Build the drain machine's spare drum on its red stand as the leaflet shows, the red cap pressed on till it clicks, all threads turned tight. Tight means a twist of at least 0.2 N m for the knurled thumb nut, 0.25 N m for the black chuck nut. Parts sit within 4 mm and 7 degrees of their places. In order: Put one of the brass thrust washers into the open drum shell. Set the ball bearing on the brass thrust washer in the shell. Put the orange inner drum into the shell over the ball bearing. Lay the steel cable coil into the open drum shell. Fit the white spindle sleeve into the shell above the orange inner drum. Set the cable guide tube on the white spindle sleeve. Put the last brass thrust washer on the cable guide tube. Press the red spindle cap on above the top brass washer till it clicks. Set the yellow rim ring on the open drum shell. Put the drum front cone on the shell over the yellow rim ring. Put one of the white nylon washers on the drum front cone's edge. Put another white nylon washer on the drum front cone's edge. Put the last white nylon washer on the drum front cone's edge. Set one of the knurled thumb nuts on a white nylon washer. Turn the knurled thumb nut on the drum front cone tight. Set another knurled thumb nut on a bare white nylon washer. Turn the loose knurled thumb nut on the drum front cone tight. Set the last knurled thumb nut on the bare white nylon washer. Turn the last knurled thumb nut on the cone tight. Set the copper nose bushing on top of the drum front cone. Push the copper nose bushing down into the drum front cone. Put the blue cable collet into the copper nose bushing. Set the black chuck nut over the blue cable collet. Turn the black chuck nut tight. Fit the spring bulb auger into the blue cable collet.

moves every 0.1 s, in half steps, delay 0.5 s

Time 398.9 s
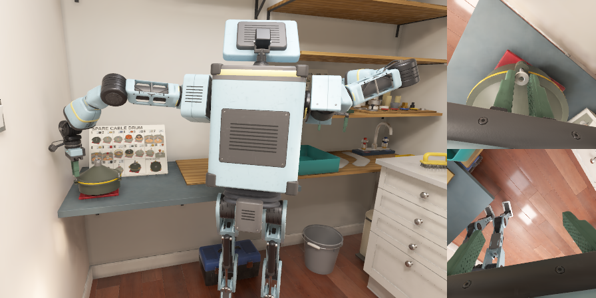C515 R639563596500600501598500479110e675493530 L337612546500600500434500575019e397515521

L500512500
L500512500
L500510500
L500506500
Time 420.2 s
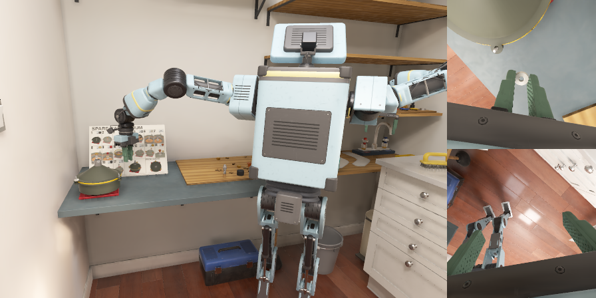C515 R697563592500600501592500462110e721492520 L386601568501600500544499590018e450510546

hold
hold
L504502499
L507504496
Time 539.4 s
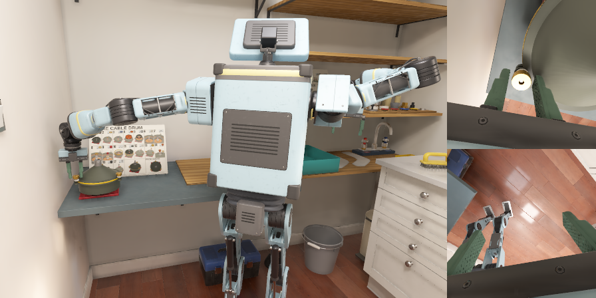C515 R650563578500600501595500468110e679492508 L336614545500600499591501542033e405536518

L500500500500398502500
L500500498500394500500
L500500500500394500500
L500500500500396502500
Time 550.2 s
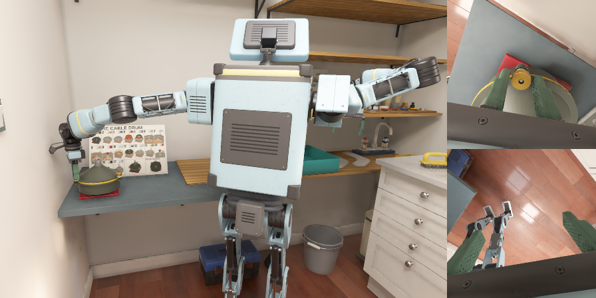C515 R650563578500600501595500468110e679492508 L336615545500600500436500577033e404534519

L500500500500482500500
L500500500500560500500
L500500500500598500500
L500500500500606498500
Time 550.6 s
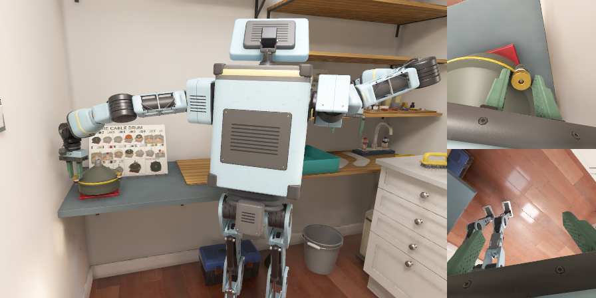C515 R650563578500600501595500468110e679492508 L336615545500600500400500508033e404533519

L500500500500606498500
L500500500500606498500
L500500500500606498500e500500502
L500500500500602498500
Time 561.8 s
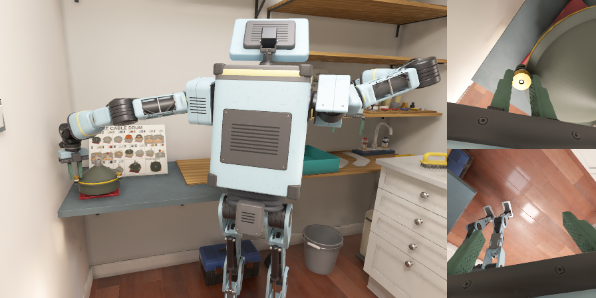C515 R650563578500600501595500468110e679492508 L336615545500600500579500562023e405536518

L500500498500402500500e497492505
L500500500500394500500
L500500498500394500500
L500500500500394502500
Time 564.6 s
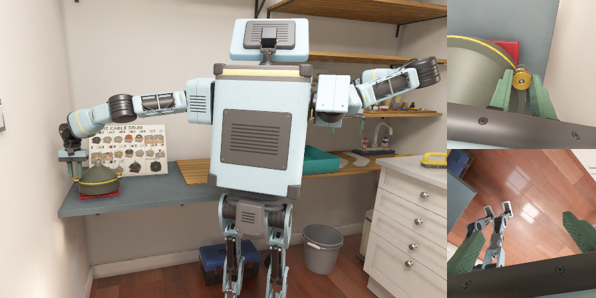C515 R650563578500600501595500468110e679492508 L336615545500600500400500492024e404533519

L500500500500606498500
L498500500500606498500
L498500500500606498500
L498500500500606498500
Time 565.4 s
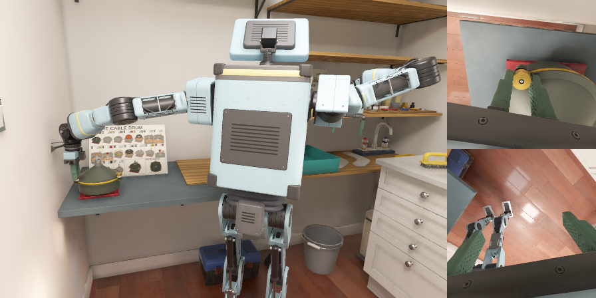C515 R650563578500600501595500468110e679492508 L337615545500600500493500600023e404535518

L498500502500534500500
L498500502500534500500
L498500502500540500500
L498500502500564498500
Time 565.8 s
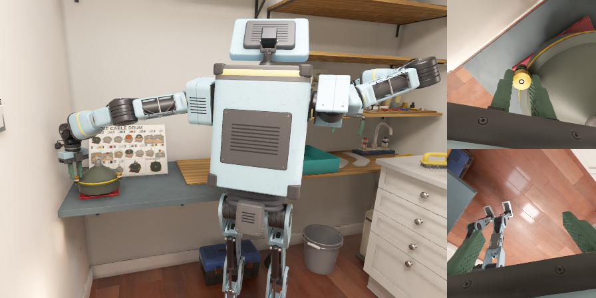C515 R650563578500600501595500468110e679492508 L337615545500600500553500585023e405536518

L498500502500590498500
L498500502500604498500e499496504
L500500502502592500510
L500500502500518500500
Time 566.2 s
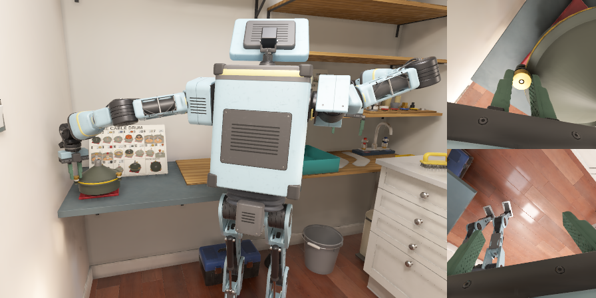C515 R650563578500600501595500468110e679492508 L337615545500600500574501567023e405537518

L500500502500440500500
L500500500500402500500
L500500498500394500500
L500500500500394500500
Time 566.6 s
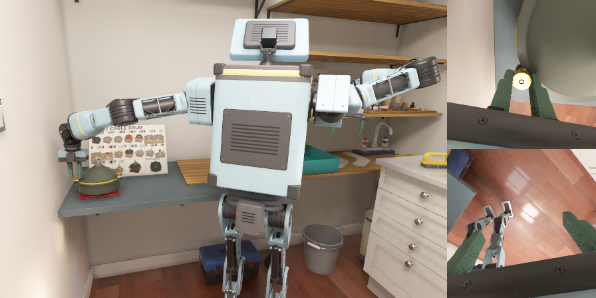C515 R650563578500600501595500468110e679492508 L336615545500600499600500508023e405537518

L500500500500394500500
L500500500500394502500
L500500500500394502500e498490500
L500500500500394500500
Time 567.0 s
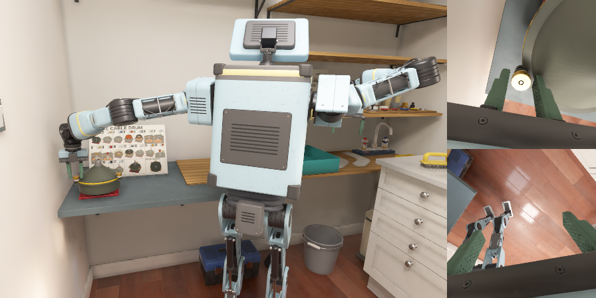C515 R650563578500600501595500468110e679492508 L336615545500600500588500548033e405537518

L500500500500396500500
L500500500500396500500
L500500500500394502500
L500500500500394502500
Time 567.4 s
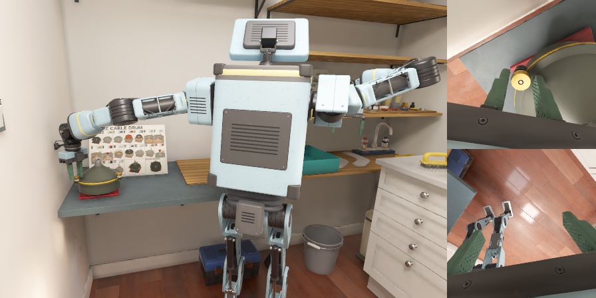C515 R650563578500600501595500468110e679492508 L336615545500600500528500596033e405536518

L502500500500410500479
L500500500500482500500
L500500500500558500500
L500500500500580500500
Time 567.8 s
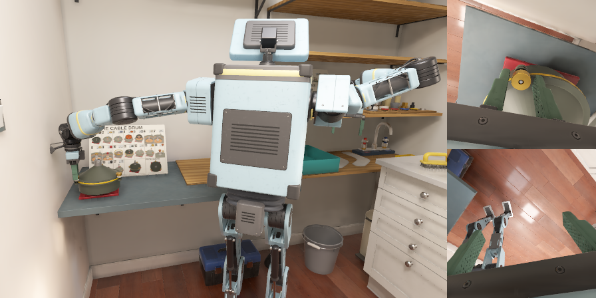C515 R650563578500600501595500468110e679492508 L336615545500600500452500588033e404535519

L500500500500572500500
L500500500500562500500
L500500500500560498500
L500500500500560498500
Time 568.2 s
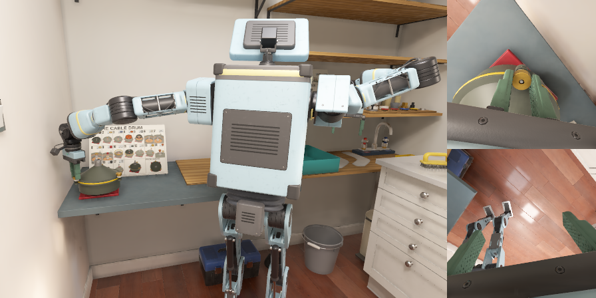C515 R650563578500600501595500468110e679492508 L337615545500600500424500565024e404534519

L500500500500560498500
L500500500500560500500
L500500500500556500500
L500500502500542498500e497496505
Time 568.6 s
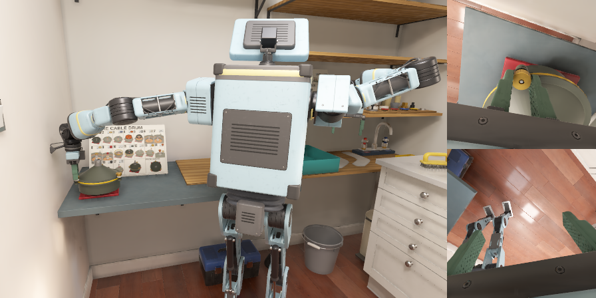C515 R650563578500600501595500468110e679492508 L337615545500600500467500595023e405535518

L500500502500528498500
L500500502500522500500
L500500500500520500500
L500500500500518500500
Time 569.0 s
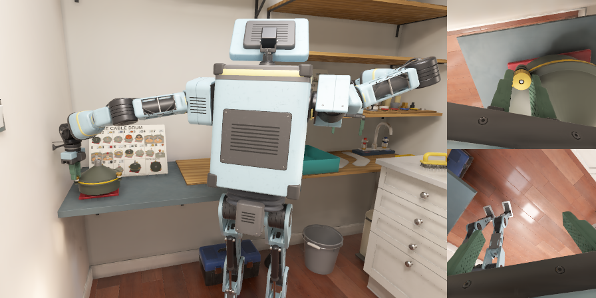C515 R650563578500600501595500468110e679492508 L337615545500600500511500599023e405536518

L500500502500522500500
L500500502500536500500
L500500502500550500500
L500500502500558498500
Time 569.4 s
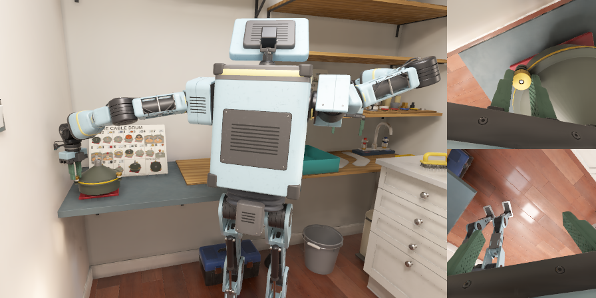C515 R650563578500600501595500468110e679492508 L337615545500600500533500594023e404536518

L500500502500560498500
L500500502500560500500
L500500502500560500500
L500500502500560498500
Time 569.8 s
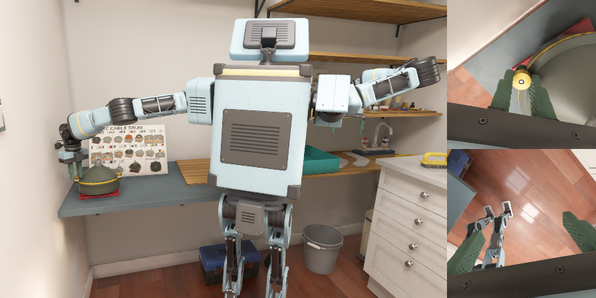C515 R650563578500600501595500468110e679492508 L337615545500600500553500585023e405536518

L500500502500556498500
L500500500500492500500
hold
hold
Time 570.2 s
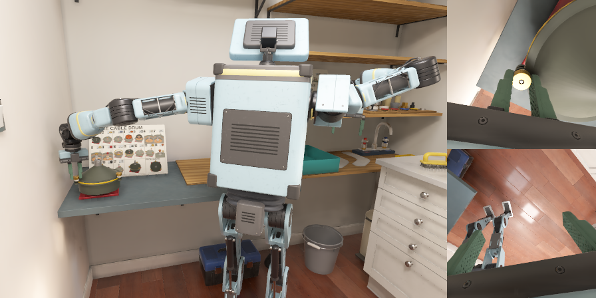C515 R650563578500600501595500468110e679492508 L337615545500600500584501554023e405536518

hold
hold
L500500502502532500500
L500498502502566500500
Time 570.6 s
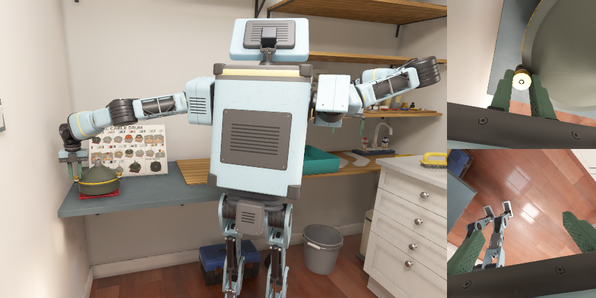C515 R650563578500600501595500468110e679492508 L337615545500600499591500541023e405537518

L500498502500580500500
L500498502500576500500
L502498502500550500500
L502498502500522500500
hold
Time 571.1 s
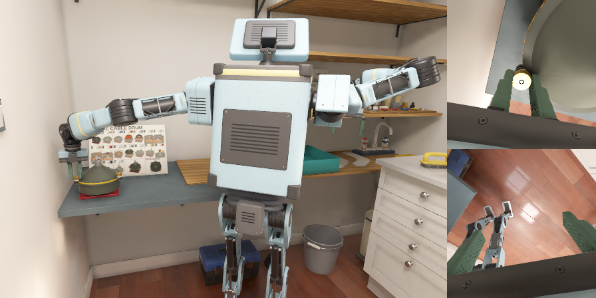C515 R650563578500600501595500468110e679492508 L337615545500600500594500534023e405537518

hold
L500498502500504498510
L500498502500502498509
L502498500500502500500
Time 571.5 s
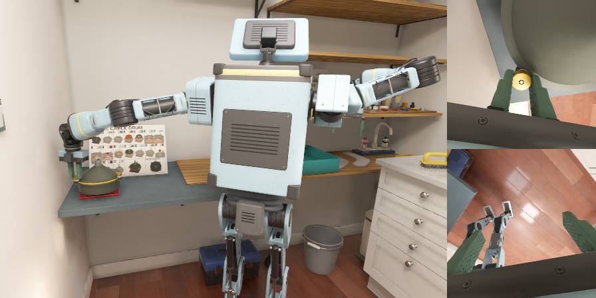C515 R650563578500600501595500468110e679492508 L336615545499600500599501487024e405537517

hold
L500498498
L500482500
L502464502500500500512
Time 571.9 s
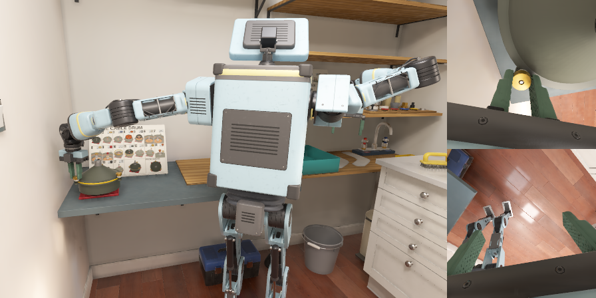C515 R650563578500600501595500468110e679492508 L337615545500600500599500484028e405538518

L509440505
L518424511
L538418522
L561426534
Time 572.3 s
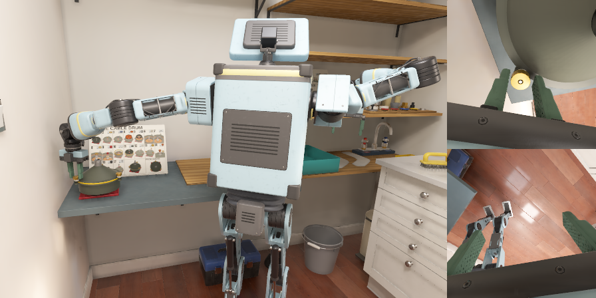C515 R650563578500600501595500468110e679492508 L337615545500600500599500484033e405537517

L578444543
L588464550502500498500
L593484555
L595498555
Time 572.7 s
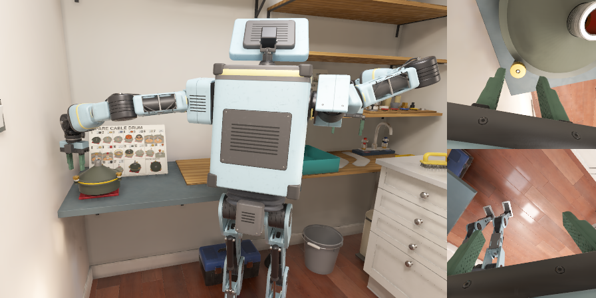C515 R650563578500600501595500468110e679492508 L339603546499600500599501483045e406530513

L597506557
L597510557
L597514557
L595514555
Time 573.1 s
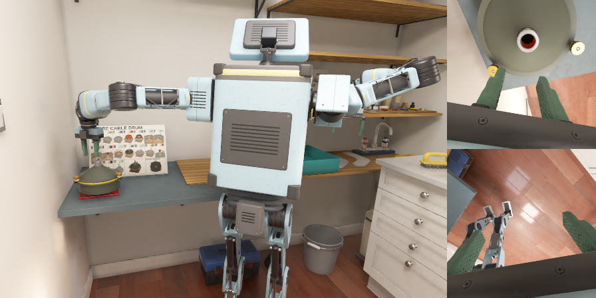C515 R650563578500600501595500468110e679492508 L354590555499600500599501483045e410520505

L595512555
L595512557
L595512555e480508536
L595512555e477512544
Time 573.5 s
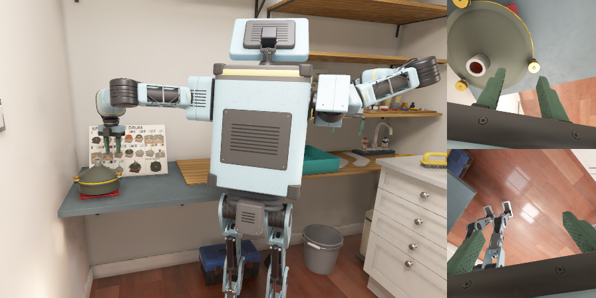C515 R650563578500600501595500468110e679492508 L374591567499600500599501483045e412517502

L595512555e473512555
L595512555e471512566
L595512555e472516576
L595512555e474518588
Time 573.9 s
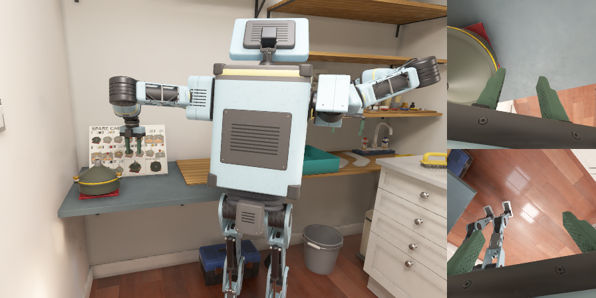C515 R650563578500600501595500468110e679492508 L395593579499600500599501483045e409516507

L595512555e478518597
L593510555e483518604
L595512555e489518613
L595512555e498518620
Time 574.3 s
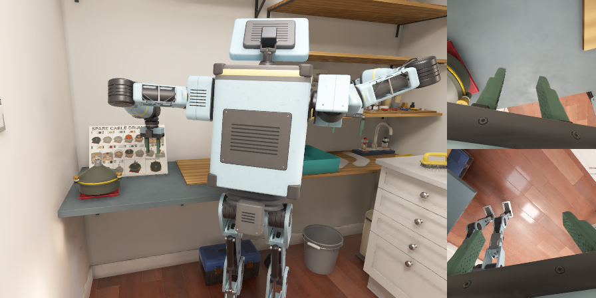C515 R650563578500600501595500468110e679492508 L415596591499600500599501483045e404518519

L593512555e509518624
L590512554
L593512555500500500500
L595512555
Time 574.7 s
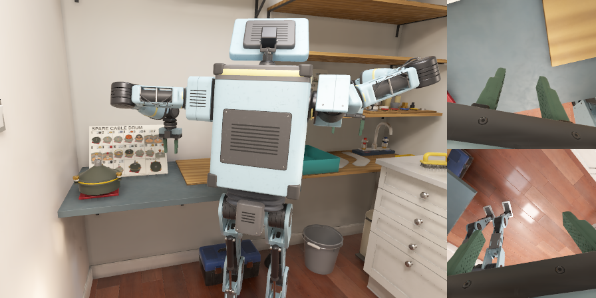C515 R650563578500600501595500468110e679492508 L436599603499600500599501483045e399522539

L595512555
L595512555
L593512555500500500500
L593512555
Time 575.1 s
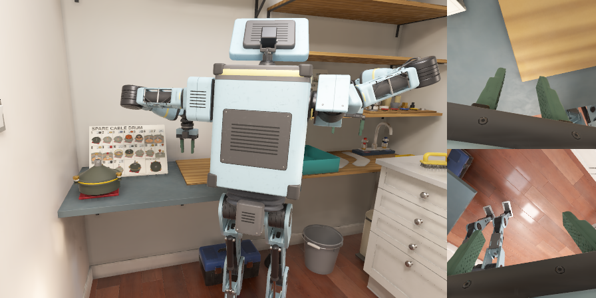C515 R650563578500600501595500468110e679492508 L456601615500600500599500483045e401526566

L593512555e580508588
L593512555e582506579
L593512557e587508570
L595512557
